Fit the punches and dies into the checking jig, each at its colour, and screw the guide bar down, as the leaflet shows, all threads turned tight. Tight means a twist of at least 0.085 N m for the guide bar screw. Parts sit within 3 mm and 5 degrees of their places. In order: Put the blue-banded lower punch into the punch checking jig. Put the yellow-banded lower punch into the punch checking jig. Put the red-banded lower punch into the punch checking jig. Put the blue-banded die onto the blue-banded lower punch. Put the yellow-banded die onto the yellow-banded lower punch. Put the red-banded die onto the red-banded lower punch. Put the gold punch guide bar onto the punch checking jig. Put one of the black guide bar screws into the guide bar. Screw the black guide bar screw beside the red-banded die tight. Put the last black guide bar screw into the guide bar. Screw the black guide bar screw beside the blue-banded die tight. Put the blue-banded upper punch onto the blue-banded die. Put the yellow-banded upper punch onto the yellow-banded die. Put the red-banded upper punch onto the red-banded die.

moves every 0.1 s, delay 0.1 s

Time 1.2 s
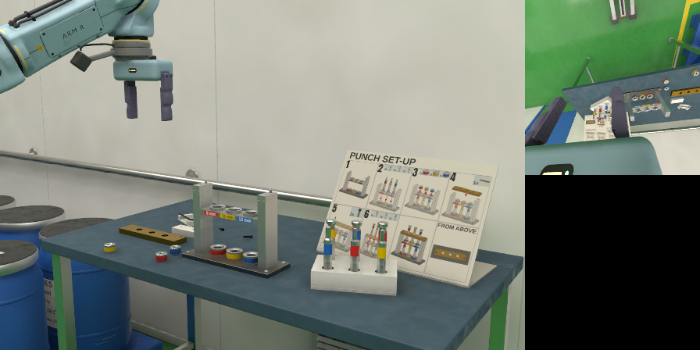C511 R446526498501600500419501558072e391520458

hold
R500497500e500497500
R500491500e500491500
R500483500e501484500
R500476500e503481502
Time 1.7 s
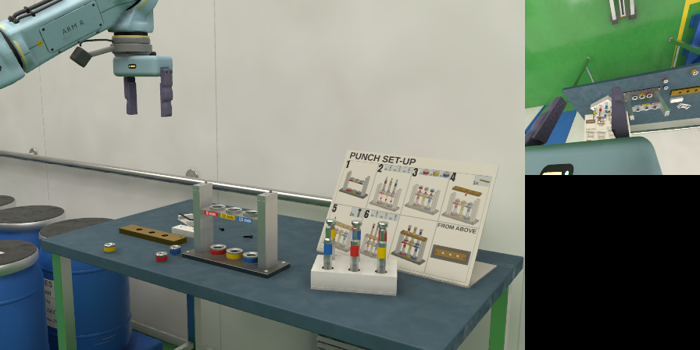C511 R446522498501600500419501558072e391517458

R500473500e503480503
R500477500e502480502
R500479500e501480501
R501480500e500479500
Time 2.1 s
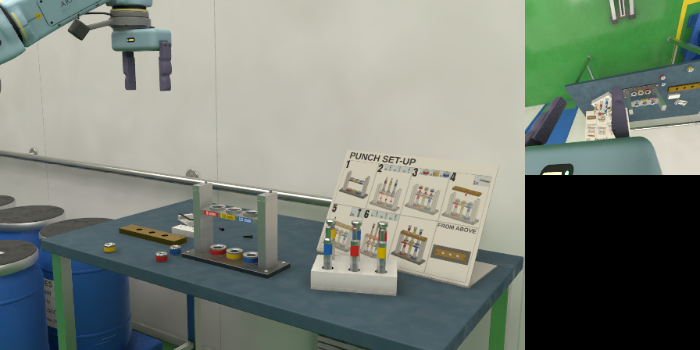C511 R446511498501600500419501558072e392508459

R500483500e498478498
R500491500e496483497
Re497492498
hold
